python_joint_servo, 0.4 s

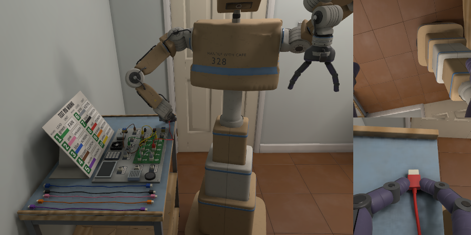R joints 52 42 -128 105 -68 -4 52, -41 -379 13, -75 -17 -64, -22 97 0, 9, tips 0 -10 144, 0 15 146. L joints 143 35 -122 104 -83 41 -121, 360 304 416, 0 0 -100, 0 -100 0, 126, tips 0 75 146, 0 -74 147. Torso joints 660. Base. Camera 1364 98 772, -86 -26 -45, -27 96 -5
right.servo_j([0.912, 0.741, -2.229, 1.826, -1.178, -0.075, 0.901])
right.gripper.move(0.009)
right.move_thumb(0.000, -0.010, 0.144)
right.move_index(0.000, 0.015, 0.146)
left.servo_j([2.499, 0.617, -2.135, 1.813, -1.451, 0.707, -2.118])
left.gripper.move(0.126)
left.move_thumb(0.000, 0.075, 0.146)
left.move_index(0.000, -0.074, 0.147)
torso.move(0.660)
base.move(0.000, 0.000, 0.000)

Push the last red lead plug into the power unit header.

right.servo_j([0.960, 0.785, -2.220, 1.938, -1.224, -0.084, 0.960])
right.gripper.move(0.001)
right.move_thumb(0.000, 0.015, 0.130)
right.move_index(0.000, -0.026, 0.120)
